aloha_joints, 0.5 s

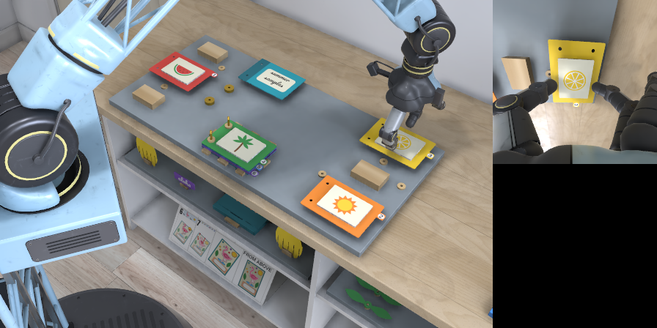R joints -14 48 -14 91 18 42 -42, 799 62 71, 2 2 -100, 84 55 3, 62, tips 0 -44 169, 30 124 157, 0 41 171, -30 122 159. Torso joints 510. Camera 183 -741 973, 21 66 -72, 95 -31 0
[-0.245, 0.829, -0.247, 1.594, 0.306, 0.729, -0.727, 0.41, 0.000, -0.044, 0.169, 0.030, 0.124, 0.157, 0.000, 0.041, 0.171, -0.030, 0.122, 0.159, 0.510]

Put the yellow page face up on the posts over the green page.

[-0.243, 0.839, -0.246, 1.592, 0.310, 0.714, -0.720, 0.40, 0.000, -0.043, 0.169, 0.030, 0.124, 0.158, 0.000, 0.041, 0.170, -0.030, 0.126, 0.155, 0.510]
